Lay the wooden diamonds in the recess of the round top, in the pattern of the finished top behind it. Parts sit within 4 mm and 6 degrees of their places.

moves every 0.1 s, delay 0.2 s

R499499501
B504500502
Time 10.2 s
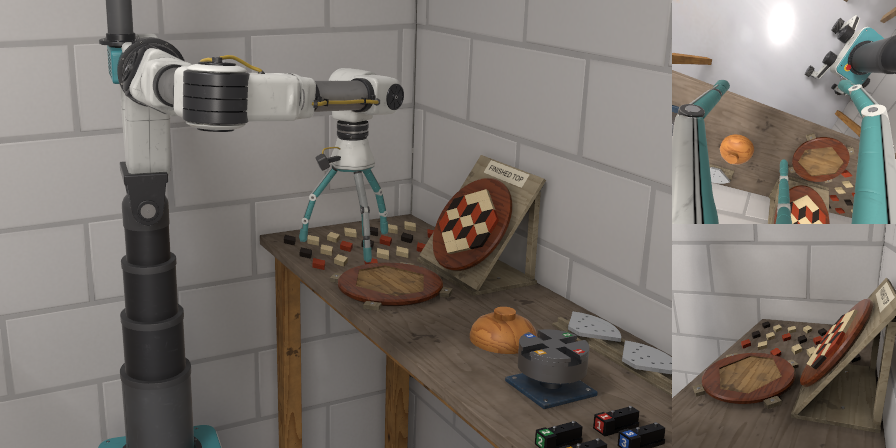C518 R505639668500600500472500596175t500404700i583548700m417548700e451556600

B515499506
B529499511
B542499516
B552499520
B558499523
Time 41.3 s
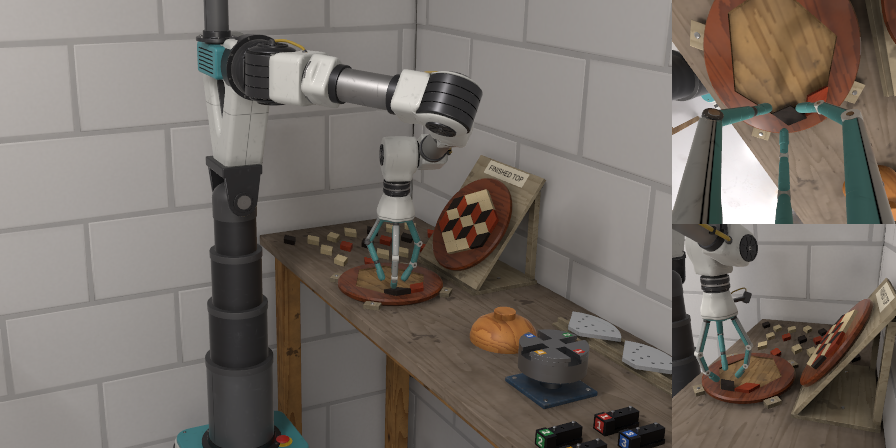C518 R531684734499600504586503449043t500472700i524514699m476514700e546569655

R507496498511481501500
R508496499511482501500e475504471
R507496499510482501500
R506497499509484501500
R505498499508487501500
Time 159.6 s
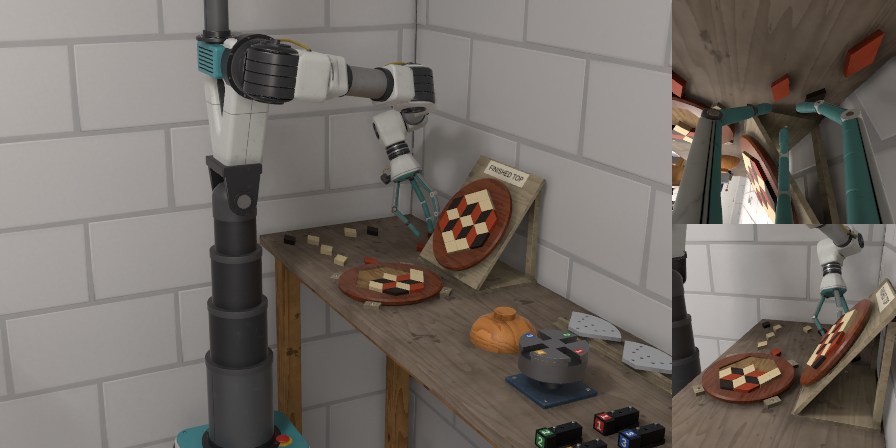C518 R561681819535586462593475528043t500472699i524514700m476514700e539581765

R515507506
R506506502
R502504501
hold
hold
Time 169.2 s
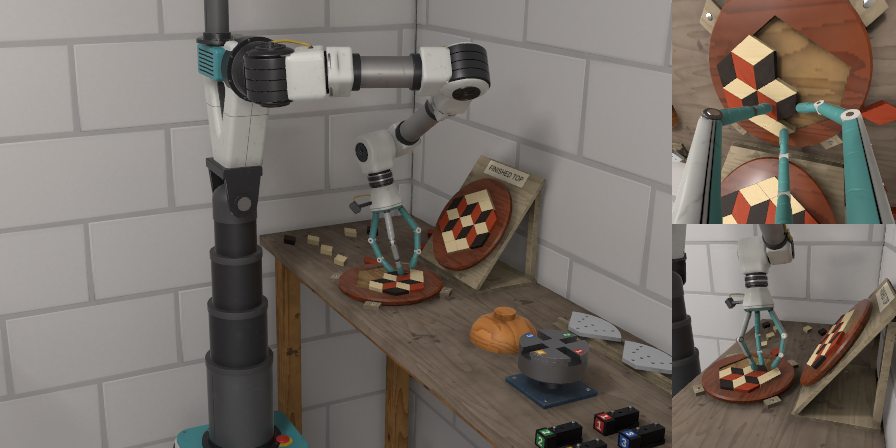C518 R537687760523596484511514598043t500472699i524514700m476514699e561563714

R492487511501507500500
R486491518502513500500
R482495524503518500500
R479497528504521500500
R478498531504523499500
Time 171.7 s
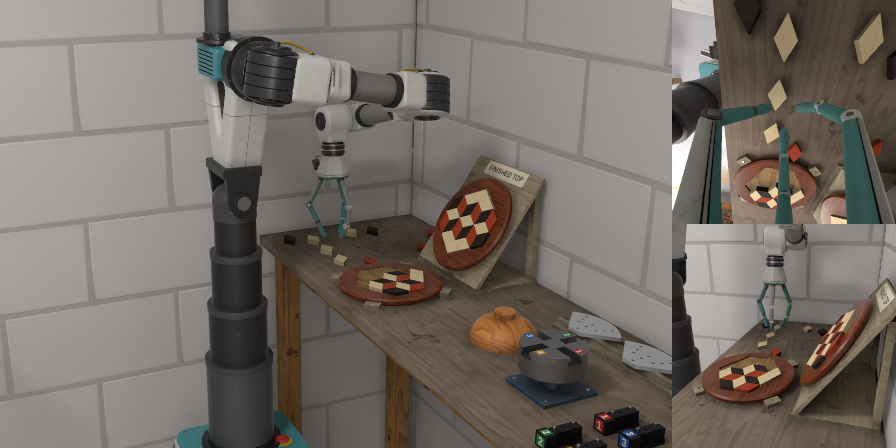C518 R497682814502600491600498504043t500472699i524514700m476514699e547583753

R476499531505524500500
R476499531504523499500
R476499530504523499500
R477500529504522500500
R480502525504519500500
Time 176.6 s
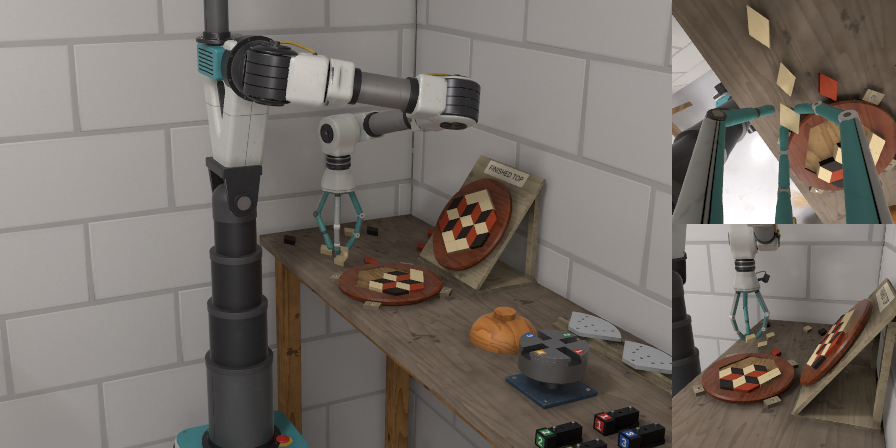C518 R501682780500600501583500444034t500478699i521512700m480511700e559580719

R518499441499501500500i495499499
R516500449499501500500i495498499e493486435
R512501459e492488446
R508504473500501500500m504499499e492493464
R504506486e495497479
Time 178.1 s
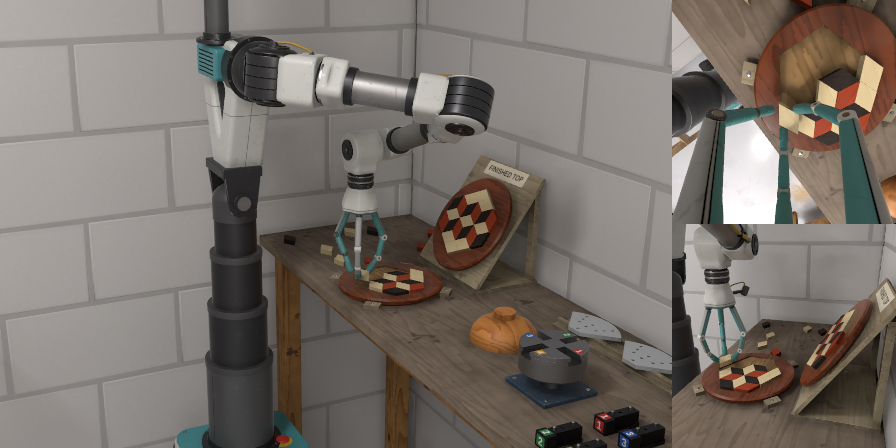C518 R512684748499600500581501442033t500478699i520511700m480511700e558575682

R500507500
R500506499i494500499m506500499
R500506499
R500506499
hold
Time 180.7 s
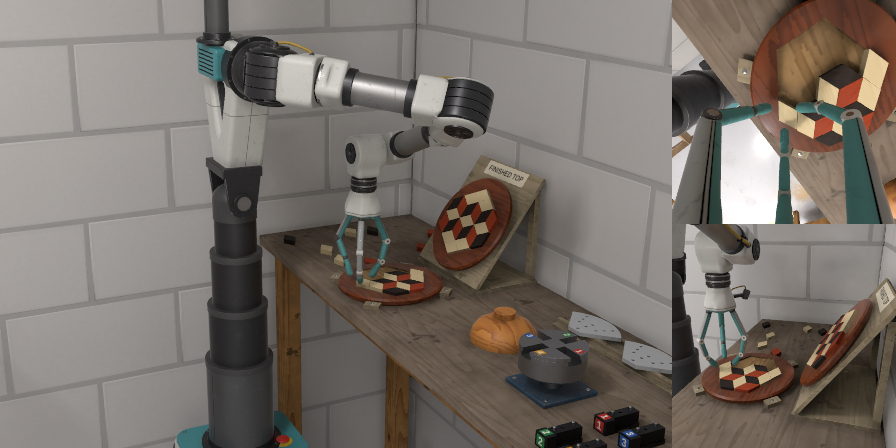C518 R512686747498600500581501441043t500472699i524514700m476514699e557576680

R503485513501496499500
R508485528503492497500
R513490542504488496500e508490531
R517495553505485495500
R519497560506483495500
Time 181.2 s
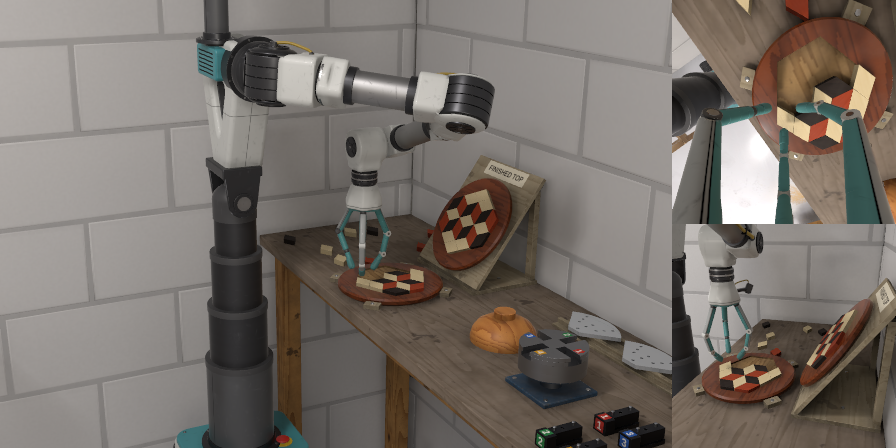C518 R514682752500600502584501446043t500472699i524514700m476514699e558574682

R519498563506482494500
R519499563507482494500
R519499563507482494500
R521499562507482494500
R522499562507482494500
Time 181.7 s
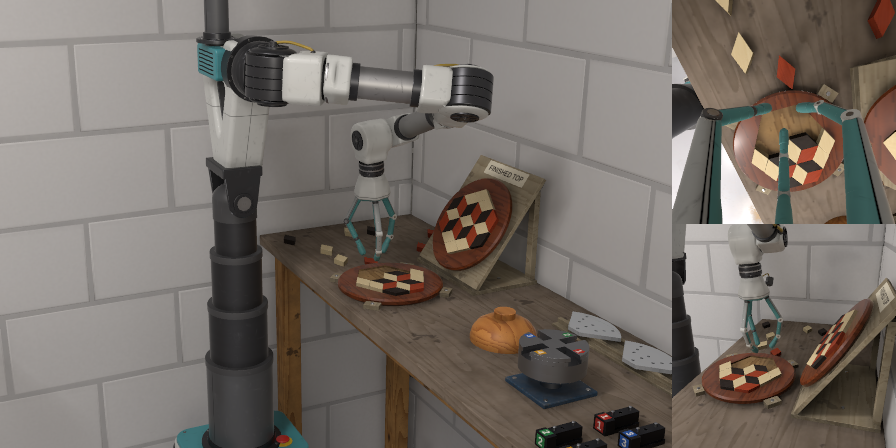C518 R522682776506599510594498467043t500472699i524514700m476514699e561572700

R525499561507482494500
R527498560507482494500e498498529
R530498558507482494500
R532499557507482494500
R534499556507482494500
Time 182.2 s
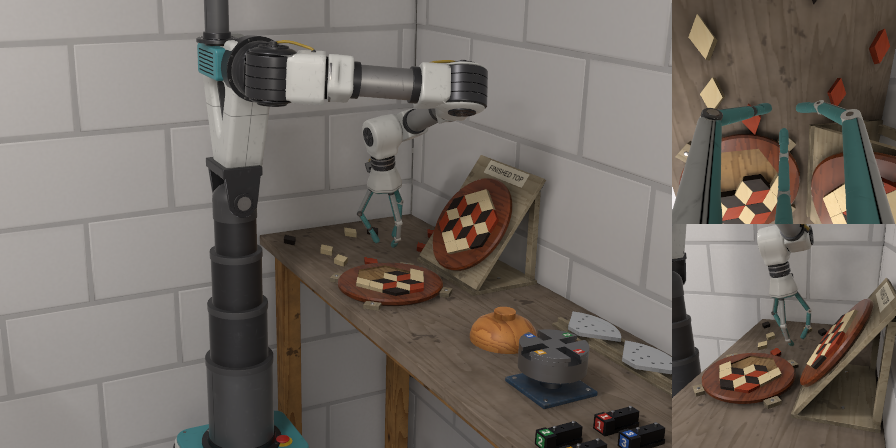C518 R533682802509597521599492492043t500472699i524514700m476514699e561572714

R536499554507483494500
R539499553507483494500
R539499553507482494500
R540499552507482494500
R539499552507482494500
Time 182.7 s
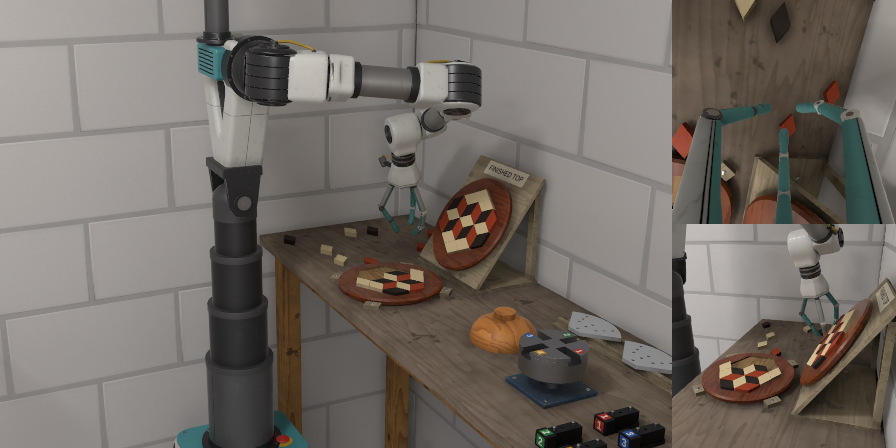C518 R547681825510594531598485515043t500472699i524514700m476514699e559574724

R537499549507483494500
R531501543506486495500
R525502535505489495500
R517505523503493497500
R508507513502496498500
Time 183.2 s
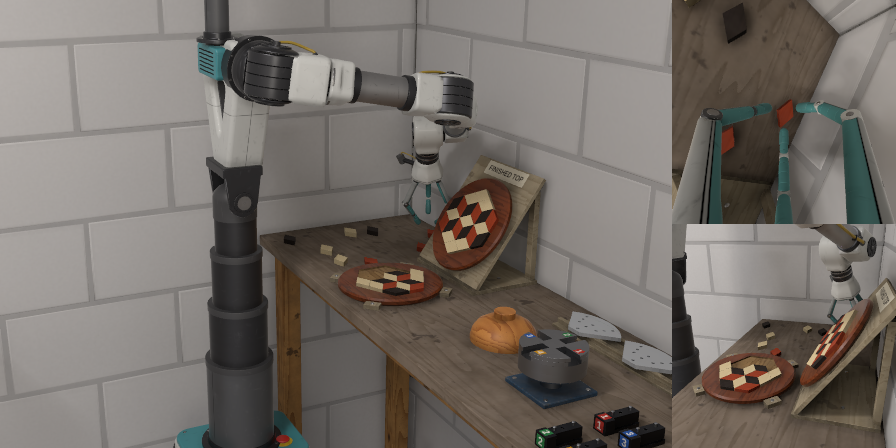C518 R562682845508591541591476535043t500472699i524514700m476514699e556581732

R503506506
R500505502
hold
hold
hold
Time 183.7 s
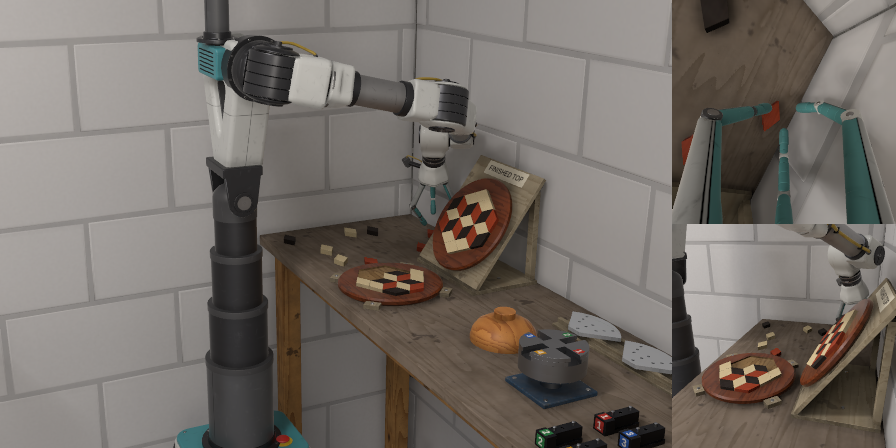C518 R566684850507590543588474539043t500472699i524514700m476514699e554585736

hold
R498509500500499500500
R499518500
R499522500
R499518500
R499511499
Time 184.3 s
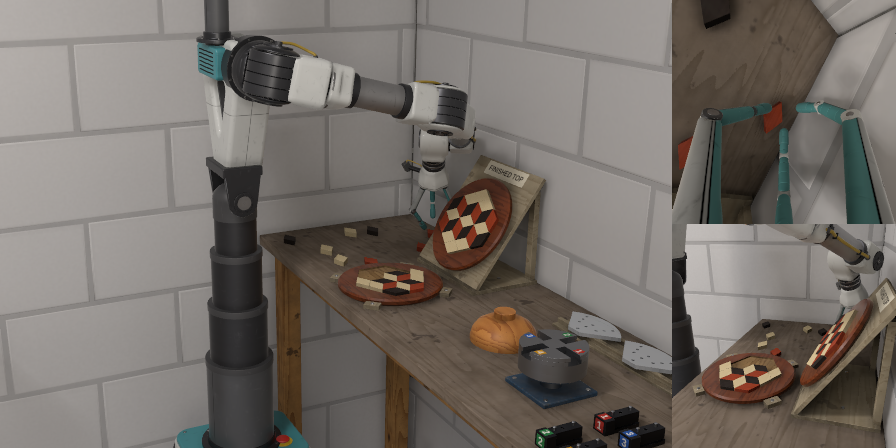C518 R565687850507590543588474540043t500472699i524514700m476514699e554587736

R499505499
hold
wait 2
Rt500504500i495497500m504498500
hold
Rt500504500
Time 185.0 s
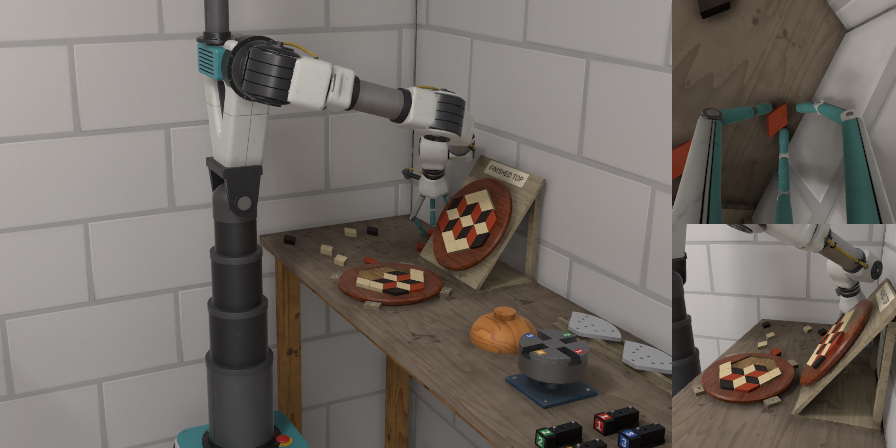C518 R566692850507590544588474540043t500472699i524514700m476514699e553591737

Rt500504499i495497498m505497499
R499495501
R499488501t500504499i496498499m505496499
R497480499i498499500
R495473495500502500500
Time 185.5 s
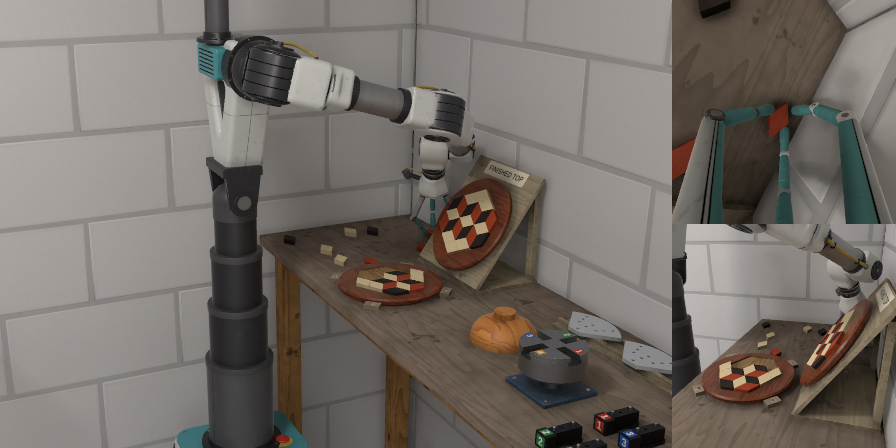C518 R566692850507590543588474540031t500477699i516509698m480513699e553591737

R487473485500506500500m503495499
R475480470500512500500e513466480
R464488457500517500500e513465475
R457493448499520500500e511470474
R454496444499522500500
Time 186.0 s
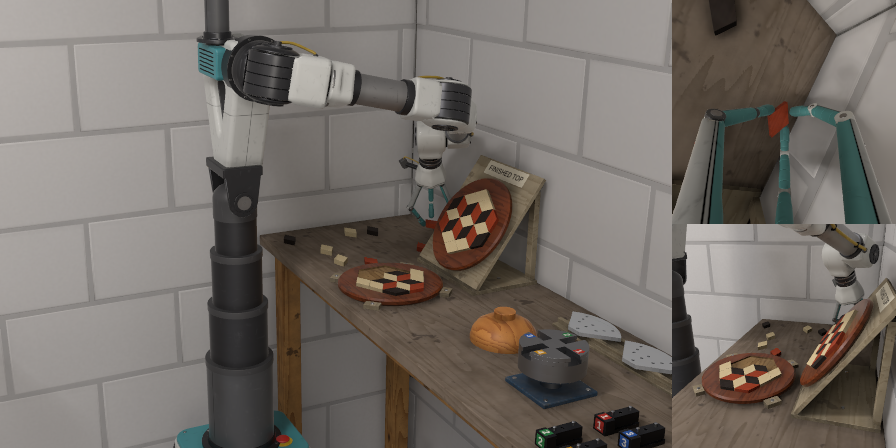C518 R563683846510590543590474535029t500477699i515508698m481512699e556582732

R453497444499523500500
R454497444500523500500
R457496443500523500500
R460497441500523500500
R463497440500523500500
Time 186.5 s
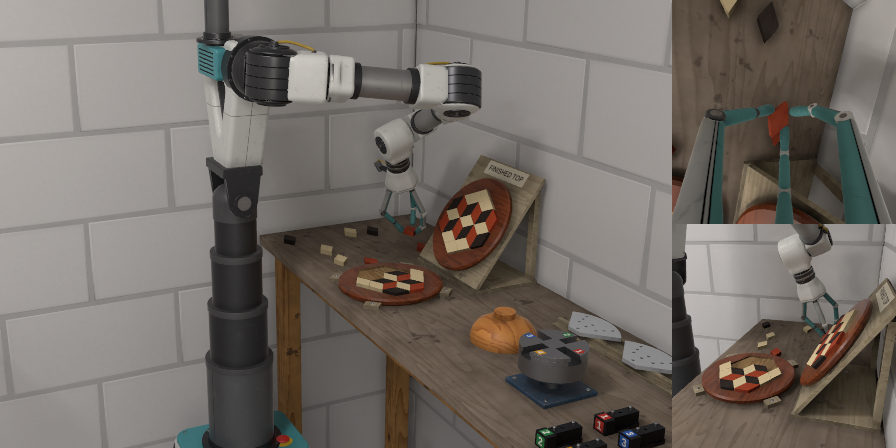C518 R546682823522590538596473508029t500477699i514508698m481512699e560574723

R467497438500523500500
R470497436499523500500
R474497434499523500500e499513474
R476497433499523500500e498514472
R478497434499522500500e497514471
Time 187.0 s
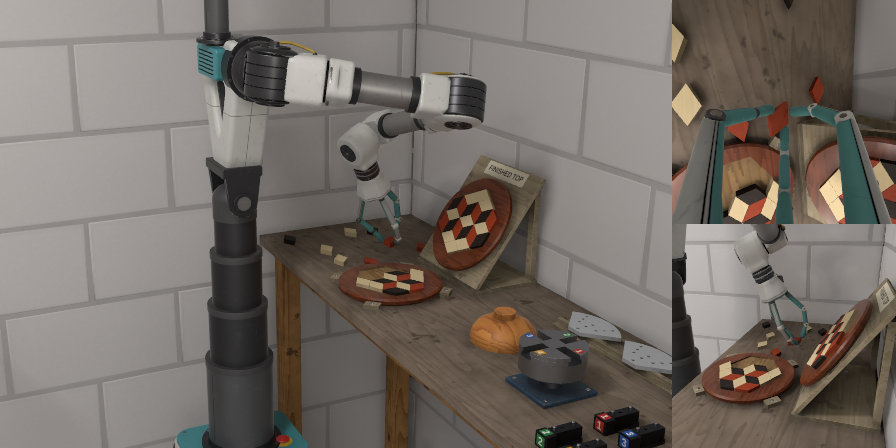C518 R533681798533589530594474477029t500477699i514508698m481512699e560579713

R478498436499521500500e497515470
R480498442500520500500e495515473
R482500451500517500500
R487502464499513500500
R491505478
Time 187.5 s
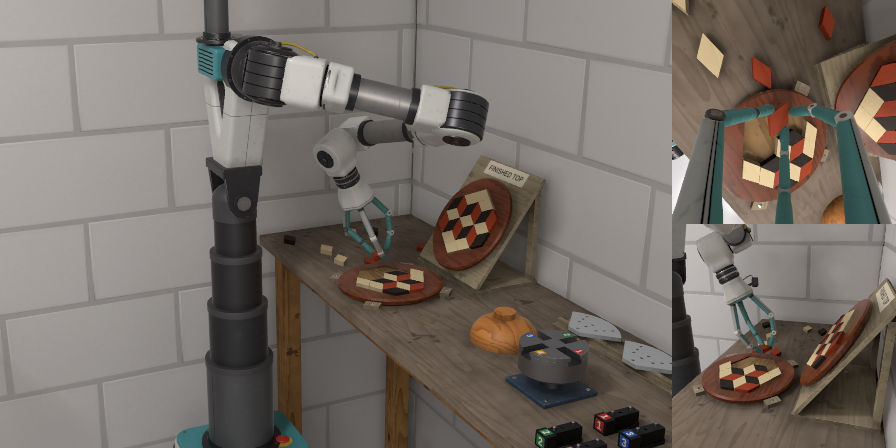C518 R525680773539590520584474453029t500477699i514508698m481512699e559585702

R495506489
R497505496
R498503499m503494498
hold
R499500501500500499500
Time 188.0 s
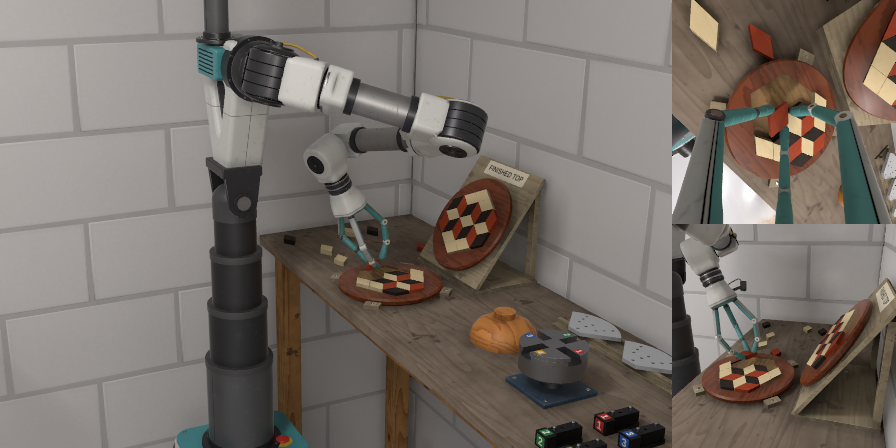C518 R522682760541590514577474442029t500477699i514508698m481512699e558589698

hold
hold
hold
R499503501501501500500
R499507501501502500500
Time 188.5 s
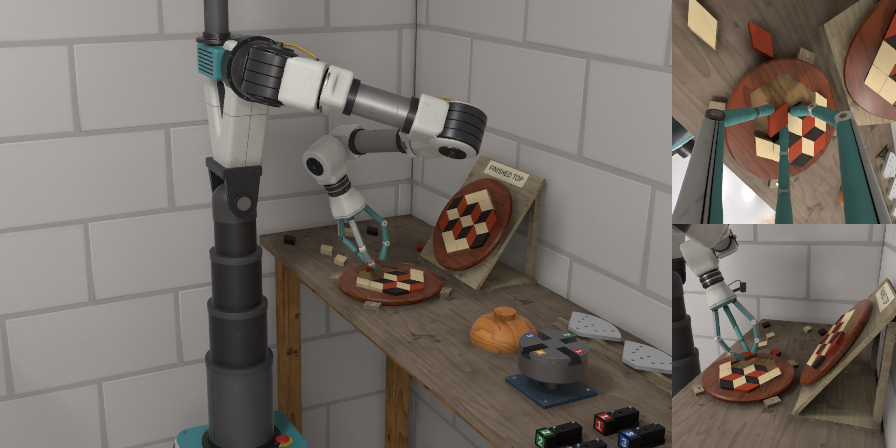C518 R522683760542590514577473442029t500477699i514508698m480512699e558590698

R500511500
R499512500
R499511500
R498508501
R499505501
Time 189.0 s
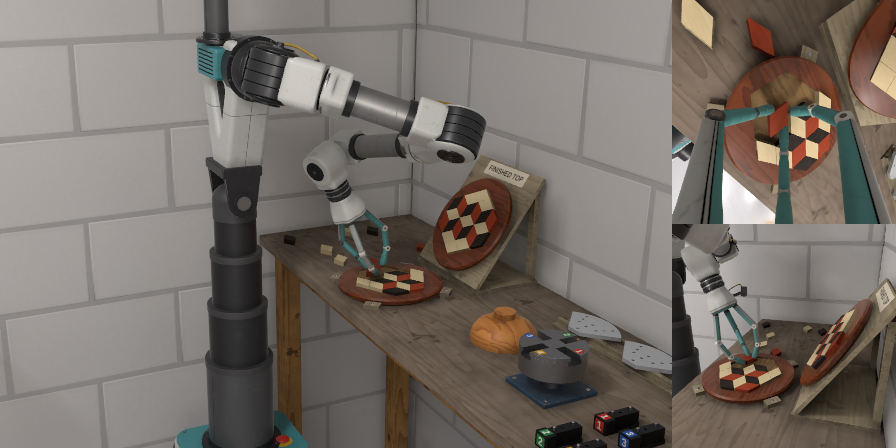C518 R522686760542590514576474440029t500477699i514508698m480512699e557592698

hold
hold
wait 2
Rt500502500m502498500
Rt500499500m500500501
Ri501501500m499500500
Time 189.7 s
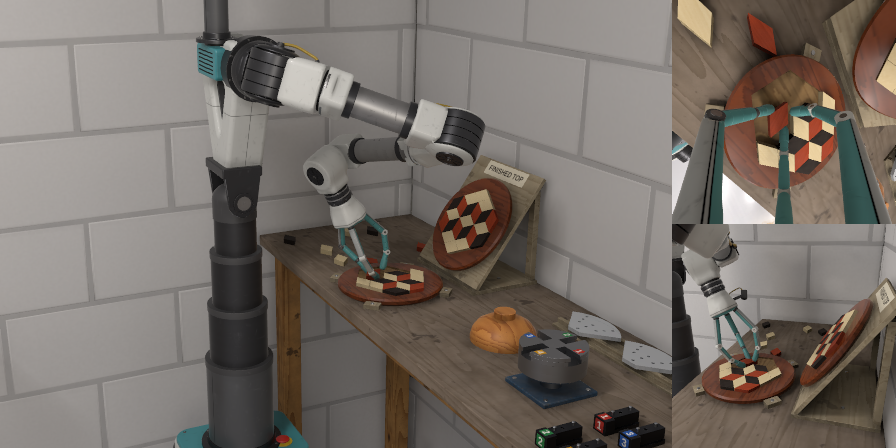C518 R522688760542590514576474440029t500477699i514508698m480512699e557593698

Rt500498500i502501500m499500499
Rt500498500i503502500m498501499
Rt500497500i503502500m497501500
Rt500498500i504502500m498501500
Ri505503501
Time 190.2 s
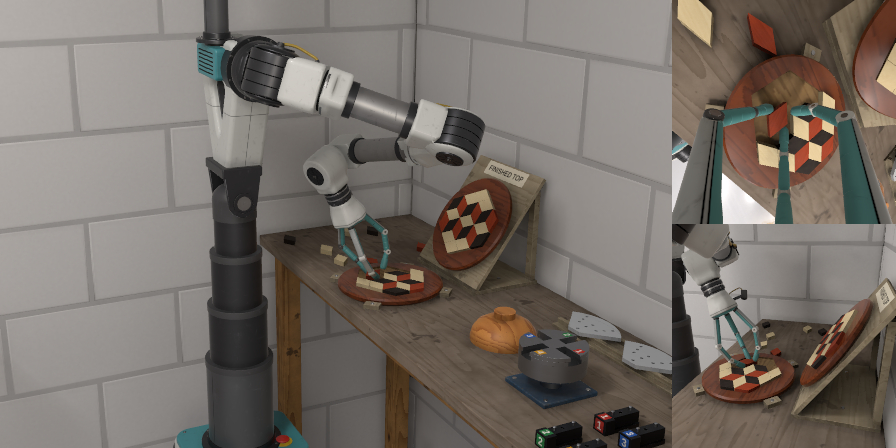C518 R522688760542590514576474440033t500474699i516510698m478512699e557593698

R499499501497501502500i505503501
R501498503492502505500i504502501
R502496504487503509500
R503495506484503511500
R503495506482503512500
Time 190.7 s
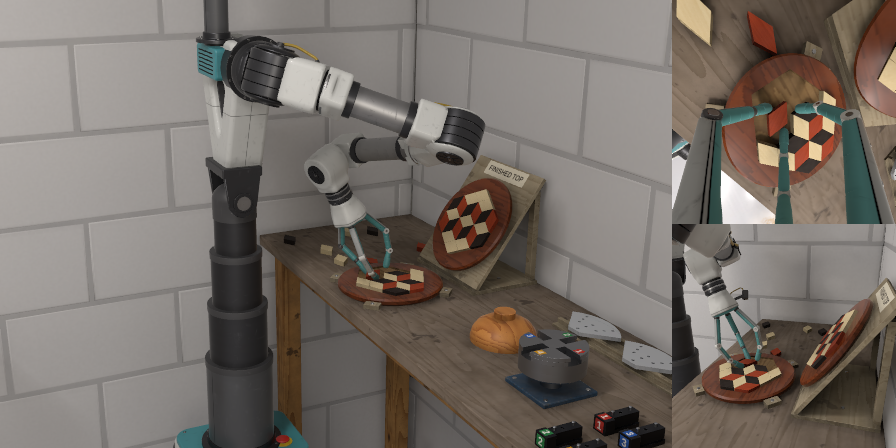C518 R522688760540591511576474440041t500472699i523513699m477513699e557593698

R503496506482504512500
R504496502485503510500
R506497496491502507500
R508498490
R509499487
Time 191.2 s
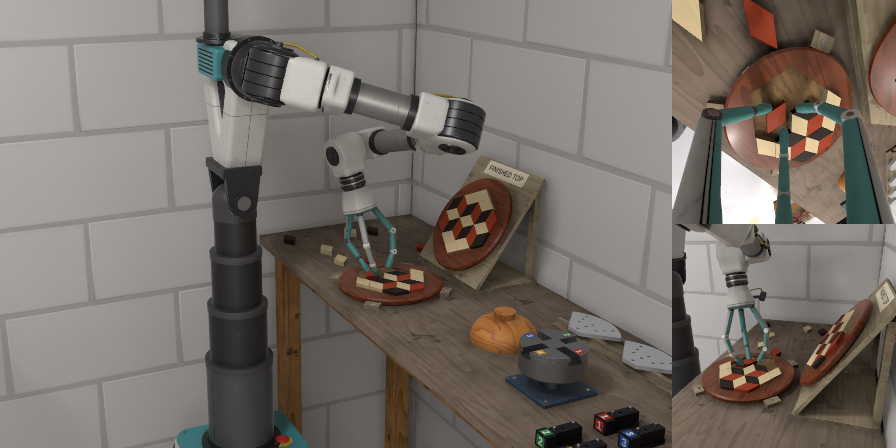C518 R523687761526596488577471443042t500472699i524514699m477513699e558589706

R508499488
R506499491
R504499494
R502499496
R501499498
